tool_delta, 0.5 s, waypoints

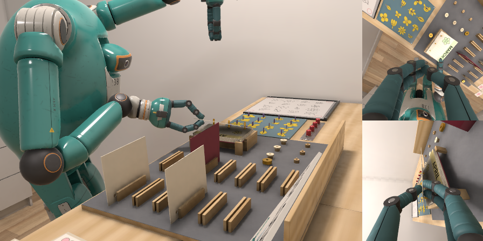R 39 275 1023, 97 24 8, -21 95 -25, 0, tips 0 -9 146, 12 8 147, -12 8 147. L 106 38 1136, 0 100 0, 3 0 -100, 0, tips 0 5 145, 12 -3 146, -12 -3 146. Base. Camera 375, -1 26 97, 100 5 0

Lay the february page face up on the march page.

R500500500500500500512t500494500i500506500m500506500 L500500500t500499499i500501500m500501500
